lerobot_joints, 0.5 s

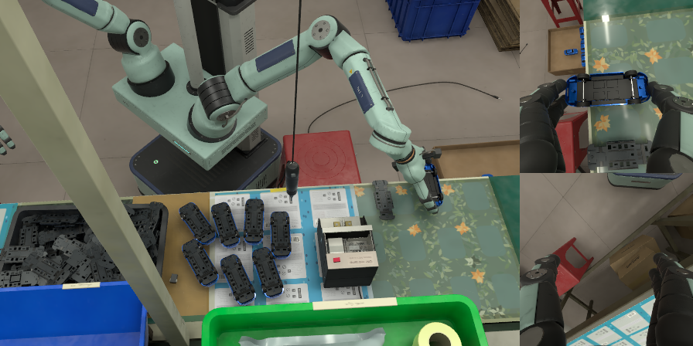R joints -9 28 0 81 -47 90 -101, 623 -224 88, 0 0 -100, 0 100 0, 152, tips 0 -92 177, 15 90 178, -15 90 178. L joints -24 -43 -78 89 -112 90 144, -117 886 59, -38 38 -84, 73 68 -2, 135, tips 0 81 177, 15 -77 178, -15 -77 178. Torso joints 232. Camera 750 1076 1293, -39 -39 -83, -67 74 -3
{"right_j1.pos": -9.4, "right_j2.pos": 28.1, "right_j3.pos": 0.2, "right_j4.pos": 80.6, "right_j5.pos": -47.3, "right_j6.pos": 90.4, "right_j7.pos": -101.2, "right_grip.pos": 100, "right_thumb_x.pos": 0.0, "right_thumb_y.pos": -91.8, "right_thumb_z.pos": 176.7, "right_index_x.pos": 15.2, "right_index_y.pos": 90.1, "right_index_z.pos": 178.2, "right_middle_x.pos": -15.2, "right_middle_y.pos": 90.1, "right_middle_z.pos": 178.2, "left_j1.pos": -23.8, "left_j2.pos": -42.9, "left_j3.pos": -78.2, "left_j4.pos": 88.8, "left_j5.pos": -112.4, "left_j6.pos": 90.1, "left_j7.pos": 144.4, "left_grip.pos": 89, "left_thumb_x.pos": 0.0, "left_thumb_y.pos": 80.7, "left_thumb_z.pos": 177.0, "left_index_x.pos": 15.2, "left_index_y.pos": -77.1, "left_index_z.pos": 178.2, "left_middle_x.pos": -15.2, "left_middle_y.pos": -77.0, "left_middle_z.pos": 178.3, "t1.pos": 231.6}

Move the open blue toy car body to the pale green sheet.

{"right_j1.pos": -9.4, "right_j2.pos": 28.1, "right_j3.pos": 0.2, "right_j4.pos": 80.5, "right_j5.pos": -47.2, "right_j6.pos": 90.4, "right_j7.pos": -101.2, "right_grip.pos": 100, "right_thumb_x.pos": 0.0, "right_thumb_y.pos": -91.7, "right_thumb_z.pos": 176.7, "right_index_x.pos": 15.2, "right_index_y.pos": 90.1, "right_index_z.pos": 178.2, "right_middle_x.pos": -15.2, "right_middle_y.pos": 90.1, "right_middle_z.pos": 178.2, "left_j1.pos": -27.7, "left_j2.pos": -42.8, "left_j3.pos": -81.6, "left_j4.pos": 86.6, "left_j5.pos": -115.0, "left_j6.pos": 89.5, "left_j7.pos": 147.9, "left_grip.pos": 79, "left_thumb_x.pos": 0.0, "left_thumb_y.pos": 69.3, "left_thumb_z.pos": 179.3, "left_index_x.pos": 15.2, "left_index_y.pos": -67.3, "left_index_z.pos": 180.2, "left_middle_x.pos": -15.2, "left_middle_y.pos": -67.1, "left_middle_z.pos": 180.2, "t1.pos": 231.6}
